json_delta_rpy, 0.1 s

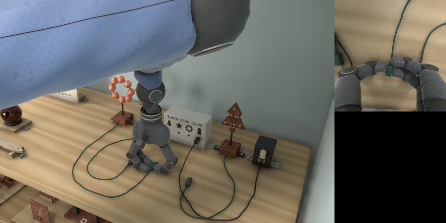R 764 -11 2, 1 1 -100, -51 86 0, 9, tips 0 -18 159, 15 11 160, -15 14 160. Base. Camera 349 -681 646, 50 71 -49, 82 -57 1

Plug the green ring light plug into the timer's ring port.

{"arm": {"grip": 0.00, "thumb": {"thumb_x": 0.0, "thumb_y": 5.9, "thumb_z": -3.6}, "index": {"index_x": 0.0, "index_y": -4.7, "index_z": -2.5}, "middle": {"middle_x": 0.0, "middle_y": -4.5, "middle_z": -2.7}}}
